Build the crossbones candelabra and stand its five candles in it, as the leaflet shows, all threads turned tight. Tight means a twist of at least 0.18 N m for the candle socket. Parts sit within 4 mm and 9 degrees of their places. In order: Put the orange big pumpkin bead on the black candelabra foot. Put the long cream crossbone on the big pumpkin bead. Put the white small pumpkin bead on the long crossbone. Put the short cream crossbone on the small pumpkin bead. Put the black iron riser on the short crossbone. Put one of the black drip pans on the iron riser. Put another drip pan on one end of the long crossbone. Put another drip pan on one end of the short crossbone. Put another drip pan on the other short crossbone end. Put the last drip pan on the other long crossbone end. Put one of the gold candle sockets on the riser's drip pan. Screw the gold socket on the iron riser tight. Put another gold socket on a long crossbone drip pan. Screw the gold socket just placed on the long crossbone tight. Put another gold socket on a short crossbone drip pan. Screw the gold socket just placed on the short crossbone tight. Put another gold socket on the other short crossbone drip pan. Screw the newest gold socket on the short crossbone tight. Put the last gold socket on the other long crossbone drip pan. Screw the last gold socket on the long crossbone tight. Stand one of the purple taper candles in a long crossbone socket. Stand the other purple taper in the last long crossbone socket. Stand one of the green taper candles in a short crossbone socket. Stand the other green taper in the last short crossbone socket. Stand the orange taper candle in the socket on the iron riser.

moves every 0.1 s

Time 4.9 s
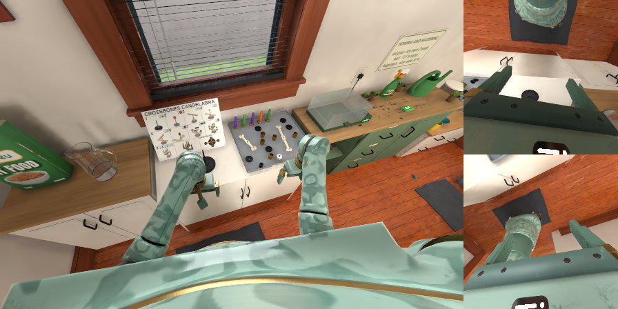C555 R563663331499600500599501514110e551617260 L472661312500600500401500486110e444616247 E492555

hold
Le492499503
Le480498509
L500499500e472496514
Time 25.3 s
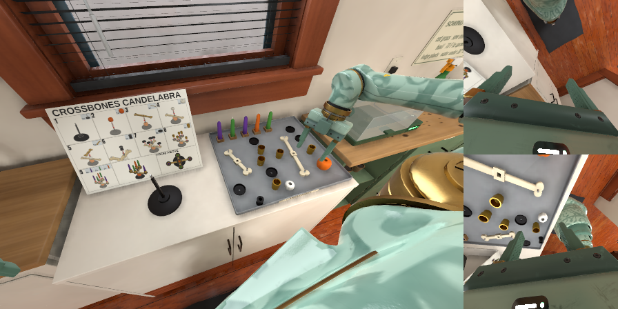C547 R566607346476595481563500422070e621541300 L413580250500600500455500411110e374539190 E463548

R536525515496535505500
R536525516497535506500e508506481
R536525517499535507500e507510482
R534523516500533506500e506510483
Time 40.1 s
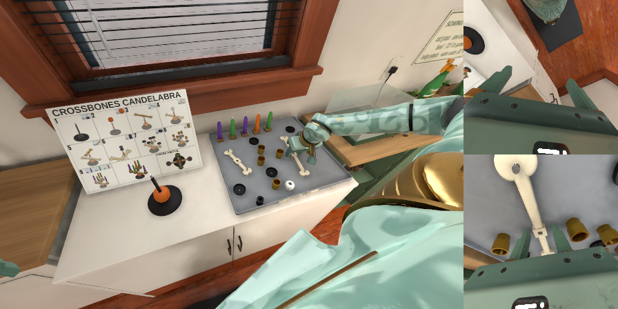C547 R567640375494594534401500483044e612547314 L413580250500600500455500411110e374539191 E463548

hold
hold
hold
hold
R500500500500500500475
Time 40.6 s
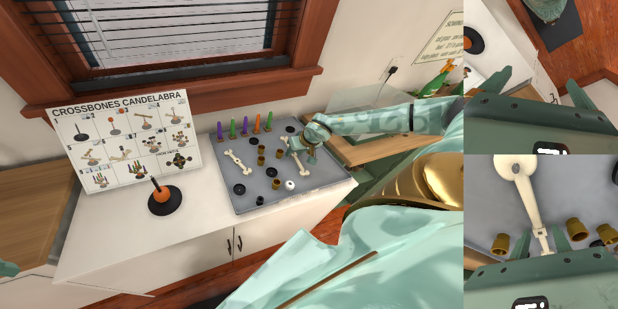C547 R567640375494594534401499483044e612547314 L413580250500600500455500411110e374539190 E463548

hold
hold
hold
R500495499
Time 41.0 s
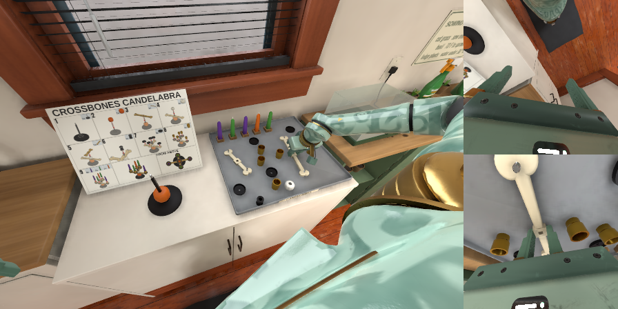C547 R567640375494594534401499483024e612547314 L413580250500600500455500411110e374539191 E463548

R500487499500500500494
R497477499501499500500
R492467496501497500500
R480467492500492500500
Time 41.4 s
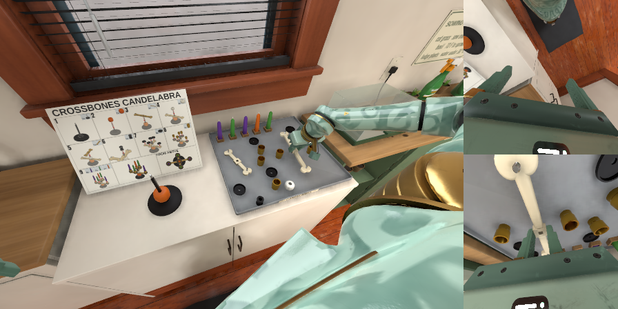C547 R566633375493594534402499482024e615546310 L413580250500600500455500411110e374539190 E463548

R467476486500487500500
R459483482500484500500
R455485480500482500500
R454485479500481500500
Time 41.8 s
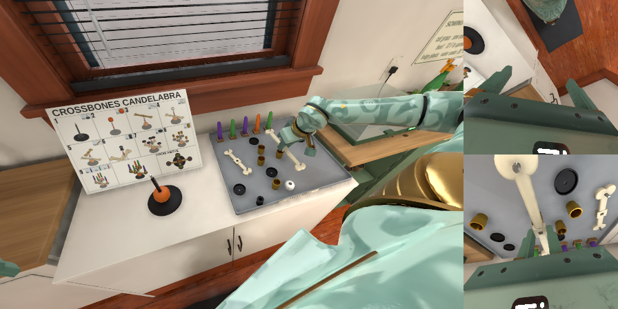C547 R549622367486594532409500459024e613545312 L413580250500600500455500411110e374539190 E463548

R453485478500481500500
R453485479500482500500
R454485479500482500500
R454485479500481500500
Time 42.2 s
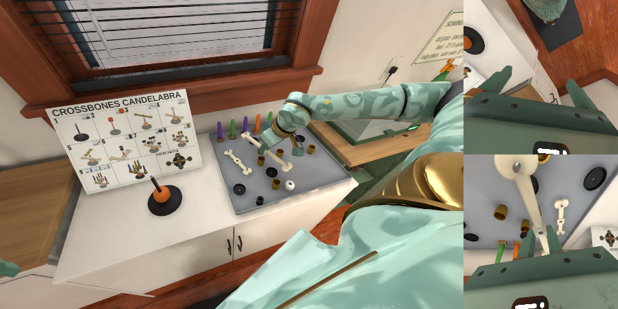C547 R528615358478594527424501435024e606545321 L413580250500600500455500411110e374539190 E463548

R454485478500481501500
R455485478499482501500e472494523
R455485478499482500500e468491524
R455485479500481500500e465490523
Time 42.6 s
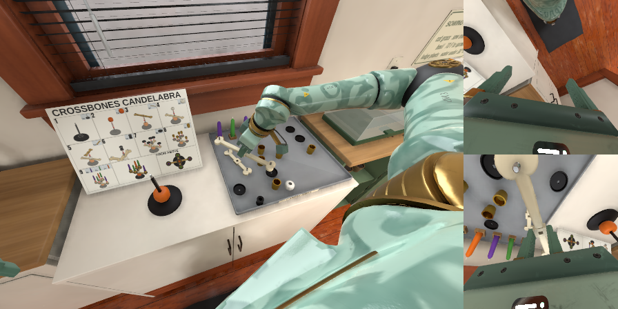C547 R511609350472594520442500418024e594542331 L413579250500600500455500411110e374539191 E463548

R455485478500481501500
R455484478500482501500
R455484478500482500500
R455485478500482500500
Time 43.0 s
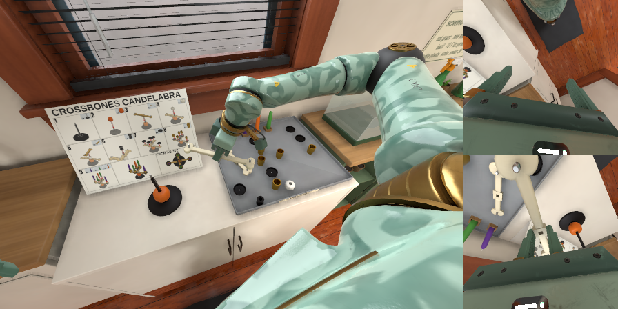C547 R488602340468594510471500404024e577538340 L413579250500600500455500411110e374539190 E463548

R455485478500482501500
R455485479500481501500
R456485479500481501500
R456485478500482501500
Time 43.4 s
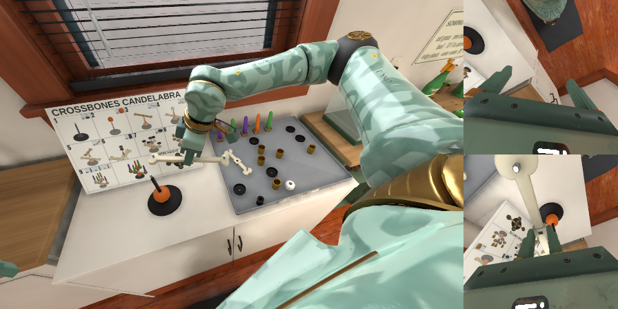C547 R468596331466594500499500400024e557535344 L413579250500600500455500411110e374539190 E463548

R457485479500483501500e455490499
R464491482500485501500
R473502486500488501500
R483511491500493501500
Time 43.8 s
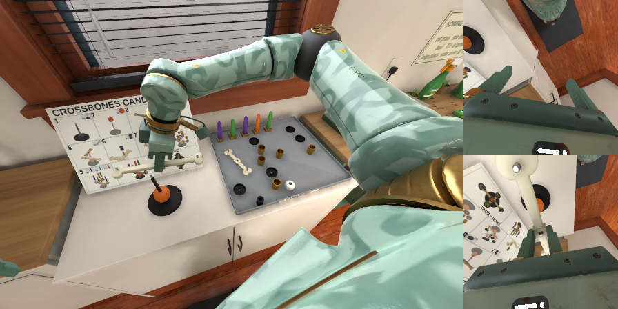C547 R453592324467594493521500402024e540533344 L413580250500600500455500411110e374539191 E463548

R492514497
R498512499500499500500
R501507499
R501503500
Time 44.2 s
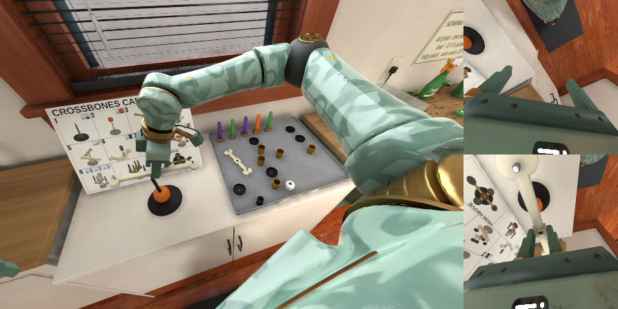C547 R449598322467594491525500403024e537536343 L413579250500600500455500411110e374539190 E463548

R501501500
hold
hold
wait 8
R497499500
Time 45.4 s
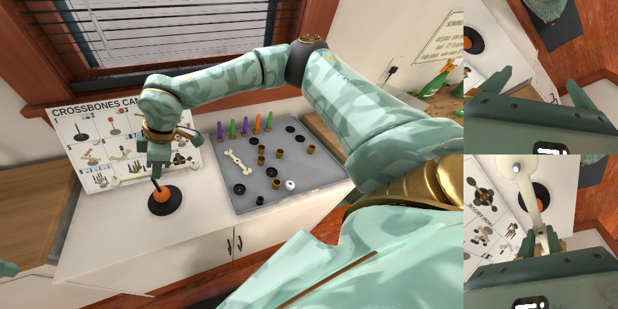C547 R449598322467594491525500403024e537536343 L413579250500600500455500411110e374539190 E463548

R493500501
R487502503
R484503504
R487504503
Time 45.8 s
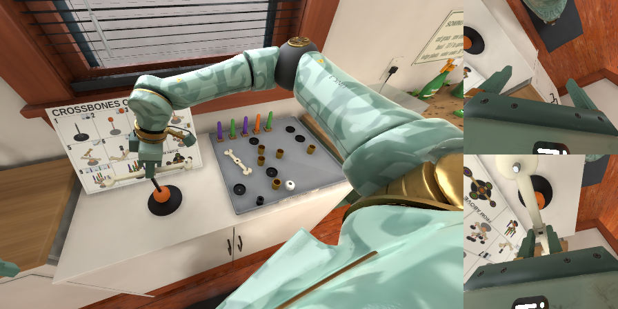C547 R444600324467594491525500403024e533537343 L413579250500600500455500411110e374539190 E463548

R493506501
R498508500
R500509500
R500510500
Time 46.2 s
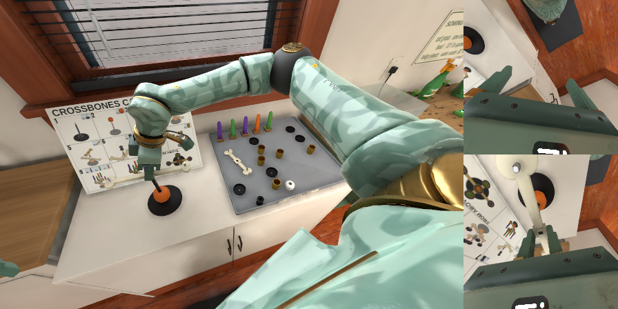C547 R442604324467594491525500403024e531539342 L413579250500600500455500411110e374539190 E463548

R500511500
R501510499
R501508499
R501504499
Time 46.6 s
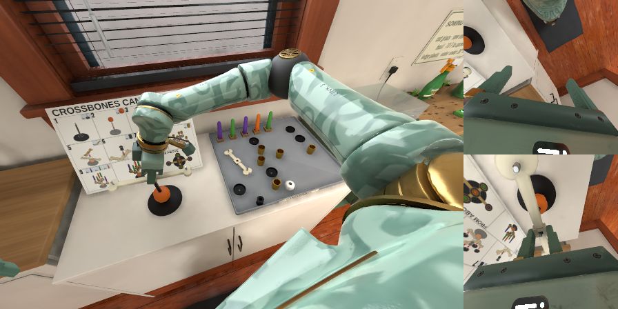C547 R443608324467594492525500403024e530542342 L413579250500600500455500411110e374539190 E463548

hold
hold
R500509499
R500519499
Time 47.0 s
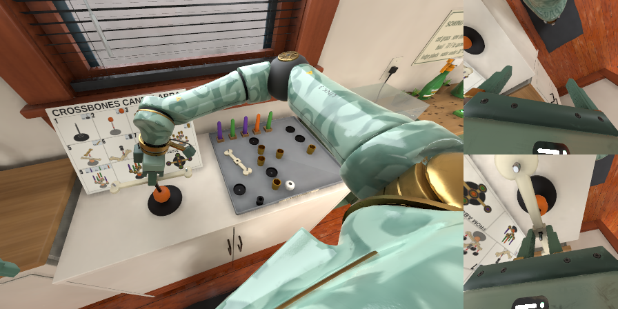C547 R442611324467594492525500403024e530543342 L413579250500600500455500411110e374539190 E463548

R500527499
R501530499
R501528499
R501522499
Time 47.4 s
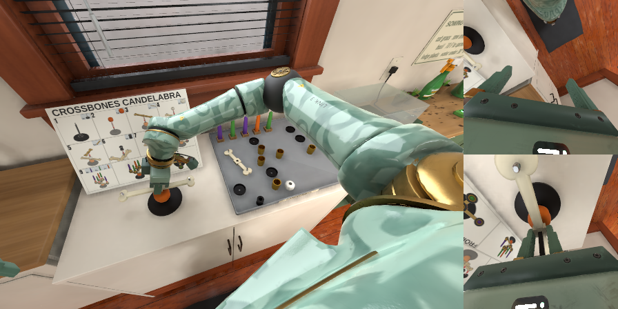C547 R442623324467594492525500403024e529550341 L413579250500600500455500411110e374539190 E463548

R501512499
hold
hold
hold
R500501499500500500530
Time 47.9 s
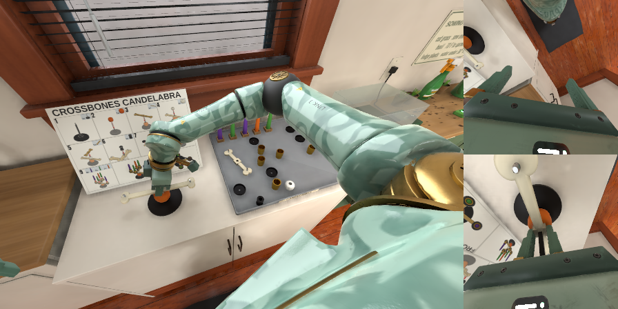C547 R442625324467594492525500403024e529552341 L413580250500600500455500411110e374539190 E463548

hold
hold
hold
R501495500
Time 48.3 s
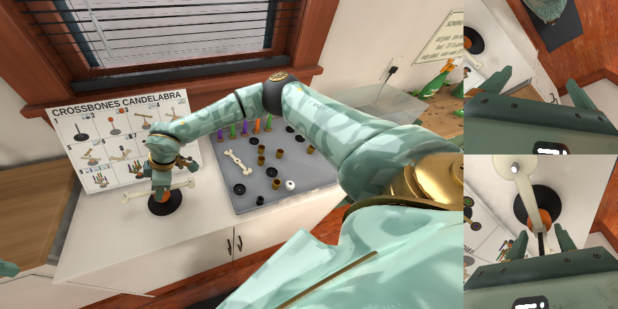C547 R442625324467594491525500403054e529552341 L413579250500600500455500411110e374539190 E463548

R502488500
R509483501500502499500
R520483503500505498500
R532484504501508497500
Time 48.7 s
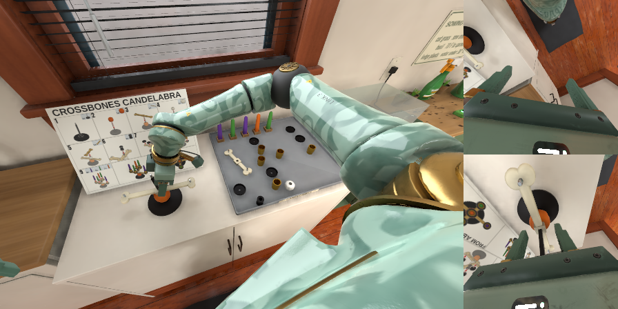C547 R449618325468594494520500402054e533548343 L413580250500600500455500411110e374539190 E463548

R543485505501511496500
R550486506500513495500
R553489506500514495500e542485503
R554493506500514495500e543487500
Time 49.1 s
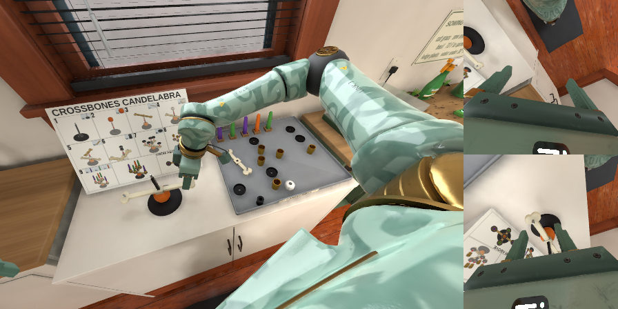C547 R470613327473596500500501400054e550542345 L413579250500600500455500411110e374539190 E463548

R554497506500514494500
R554501506499514494500
R554506505499514495500
R554510505499514495500
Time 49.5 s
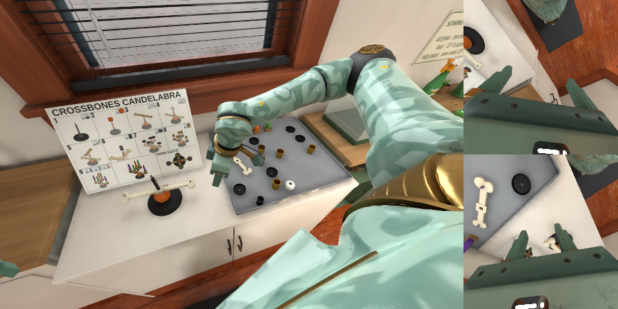C547 R491613329479598504482500402054e570540342 L413579250500600500455500411110e374539190 E463548

R554512506499514494500
R554513506498513494500
R554513505498513495500
R554512505498514495500
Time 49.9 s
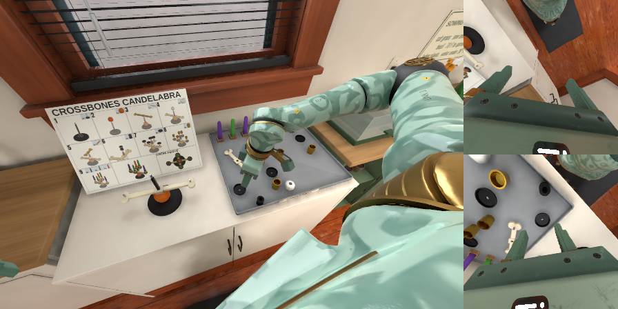C547 R517619331488599505460500408054e590543334 L413579250500600500455500411110e374539190 E463548

R553512505498514495500
R553513505498513495500
R553513505498513495500
R551511504498513495500
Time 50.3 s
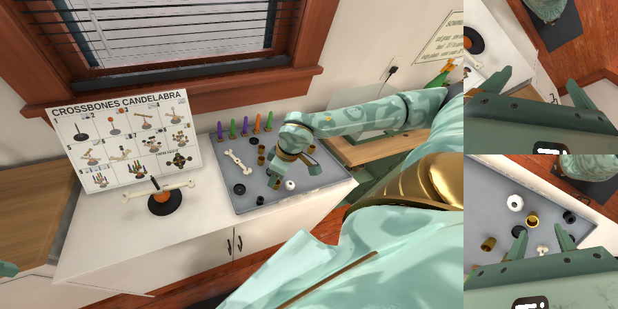C547 R540625333495600503442499419054e608546319 L413579250500600500455500411110e374539190 E463548

R547510504498512496500
R537508503498510497500
R522505502499506498500
R511502501499503498500
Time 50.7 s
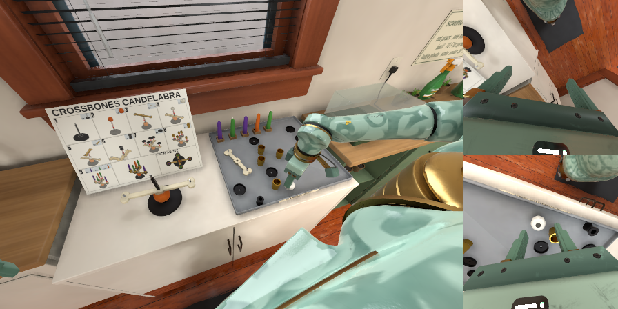C547 R553628334499600501432500426054e616546308 L413579250500600500455500411110e374539190 E463548

R506501501e501503495
R503501500
R501500500
R501500500500501500500
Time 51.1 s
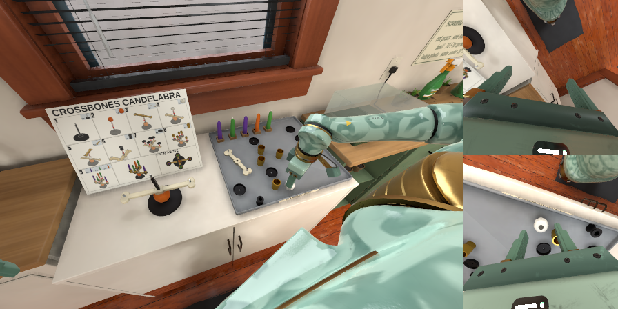C547 R555629334500600500432500427054e616547307 L413579250500600500455500411110e374539190 E463548

hold
hold
hold
R499505500
R498512501
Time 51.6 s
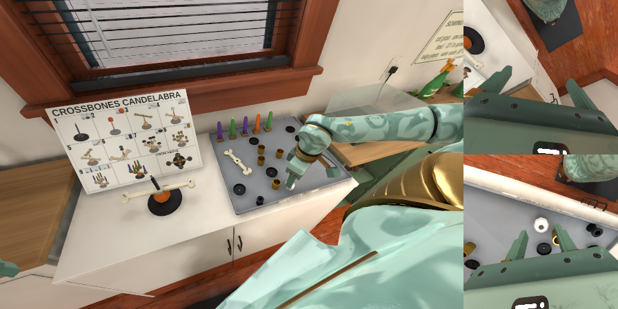C547 R555629334500600500431500428054e616547308 L413579250500600500455500411110e374539191 E463548

R498517502500499500500
R499519501
R499516500
R499510500
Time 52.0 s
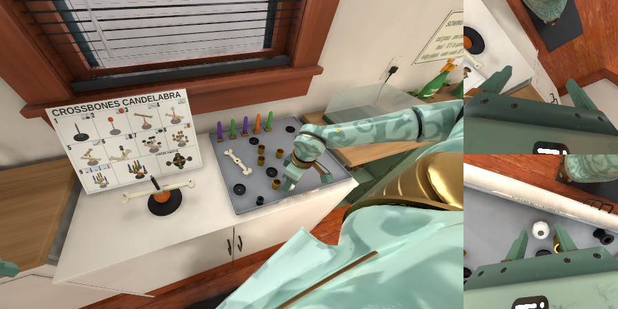C547 R554636335500600500432500427054e613547312 L413579250500600500455500411110e374539190 E463548

R500506500
R500505500
hold
hold
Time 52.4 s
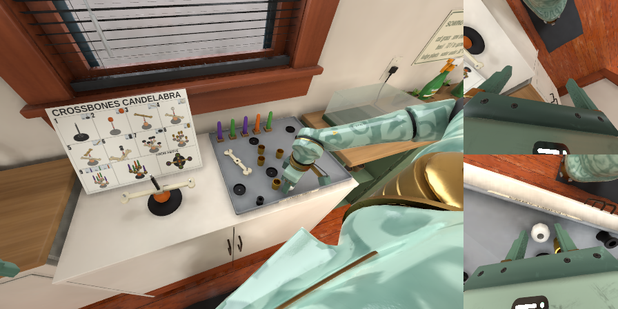C547 R554639335500600500432500427054e612547314 L413579250500600500455500411110e374539190 E463548

hold
R500499500500500500475
hold
hold
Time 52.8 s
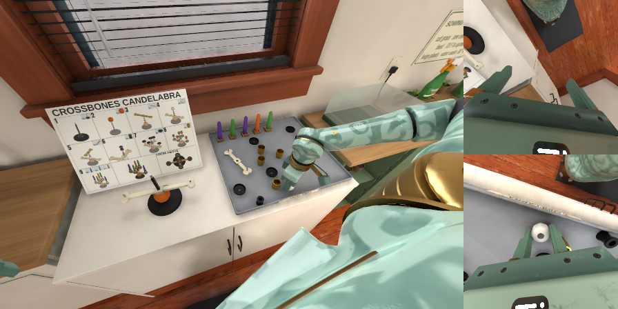C547 R554639335500600500432500427035e612547314 L413579250500600500455500411110e374539190 E463548

hold
R501495499
R501488499
R497476499
